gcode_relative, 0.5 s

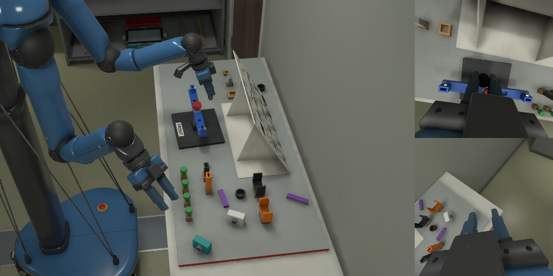R 390 -504 299, 50 -46 -73, -68 -73 0, 33. L 585 99 185, 30 1 -96, 2 -100 0, 22. Base. Camera 387 -1349 1348, 9 71 -70, 99 -12 0

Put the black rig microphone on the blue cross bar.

T2 G91 G1 X-48.1 Y-75.6 Z-9.8 A0.2 B-0.2 C1.3 S12.0
